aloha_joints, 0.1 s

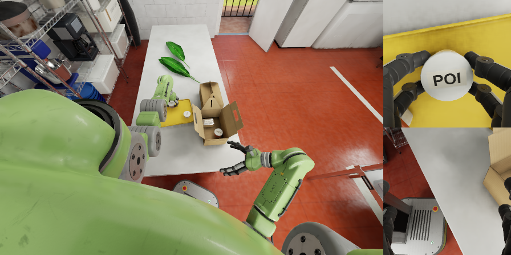R joints 10 -40 56 97 128 -162 85, 322 -53 229, -10 76 -64, 99 7 -7, 126, tips 18 -74 147, 18 74 147, -18 74 147, -18 -74 147. L joints 25 36 23 18 23 -81 113, 616 450 43, 14 6 -99, 42 -91 0, 36, tips 19 26 146, 18 -26 146, -18 -27 146, -18 27 146. Torso joints 780. Base. Camera 94 30 829, 44 21 -87, 43 -90 0
[0.440, 0.628, 0.405, 0.317, 0.405, -1.412, 1.969, 0.29, 0.019, 0.026, 0.146, 0.018, -0.026, 0.146, -0.018, -0.027, 0.146, -0.018, 0.027, 0.146, 0.182, -0.694, 0.970, 1.688, 2.234, -2.821, 1.484, 1.00, 0.018, -0.074, 0.147, 0.018, 0.074, 0.147, -0.018, 0.074, 0.147, -0.018, -0.074, 0.147, 0.780, 0.000, 0.000, 0.000]

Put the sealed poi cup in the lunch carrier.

[0.430, 0.531, 0.569, 0.348, 0.447, -1.521, 2.002, 0.17, 0.019, 0.021, 0.145, 0.018, -0.019, 0.144, -0.018, -0.018, 0.144, -0.018, 0.019, 0.144, 0.183, -0.695, 0.971, 1.688, 2.235, -2.822, 1.484, 1.00, 0.018, -0.074, 0.147, 0.018, 0.074, 0.147, -0.018, 0.074, 0.147, -0.018, -0.074, 0.147, 0.781, 0.000, 0.000, 0.000]
